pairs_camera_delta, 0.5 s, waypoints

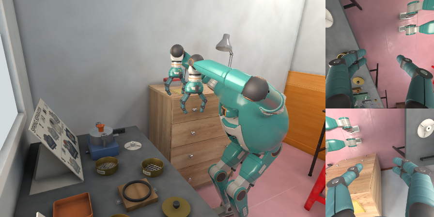R 75 -98 1200, -2 95 32, -95 8 -30, 69, tips 0 -48 146, 12 38 147, -12 38 147. L 150 6 1016, -2 95 32, 98 -4 18, 70, tips 0 49 146, 12 -38 147, -12 -38 147. Base. Camera 1348, 2 -95 -33

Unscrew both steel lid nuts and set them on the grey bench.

R: position x=-18 y=+72 z=-23 rotation rx=-1.8 ry=+55.3 rz=+18.9 grip=-30 thumb thumb_x=+0 thumb_y=+20 thumb_z=+0 index index_x=+0 index_y=-11 index_z=+0 middle middle_x=+0 middle_y=-11 middle_z=+0 | L: position x=-23 y=+37 z=+26 rotation rx=-0.9 ry=+37.8 rz=+12.9 grip=-30 thumb thumb_x=+0 thumb_y=-20 thumb_z=+0 index index_x=+0 index_y=+12 index_z=+0 middle middle_x=+0 middle_y=+12 middle_z=+0
